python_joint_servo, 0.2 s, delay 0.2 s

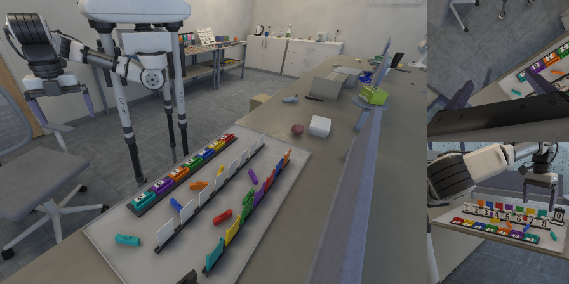R joints 110 109 -70 111 115 -101 7, 509 -320 295, 0 0 -100, 0 100 0, 110. Torso joints 578. Base. Camera 1169 -189 567, -72 40 -56, 47 88 2
arm.servo_j([1.919, 1.899, -1.219, 1.932, 2.010, -1.764, 0.115])
arm.gripper.move(0.110)
torso.move(0.578)
base.move(0.000, 0.000, 0.000)

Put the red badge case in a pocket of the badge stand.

arm.servo_j([1.920, 1.899, -1.217, 1.934, 2.011, -1.764, 0.116])
base.move(0.024, -0.011, -0.005)
